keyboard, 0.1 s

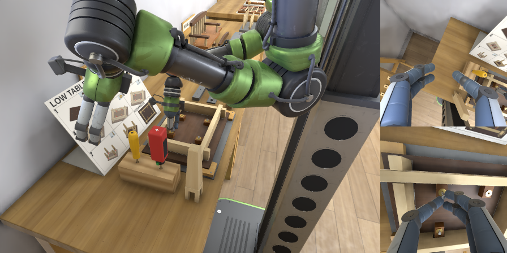R -66 580 745, -1 99 15, 16 -15 98, 0, tips 0 -8 145, 12 10 147, -12 5 146. L -184 293 370, -36 93 -2, 1 2 100, 33, tips 0 26 145, 12 -25 146, -12 -25 146. Base. Camera 1413, 0 61 79, 100 0 0

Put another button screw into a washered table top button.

R> f2 s1 L> x1
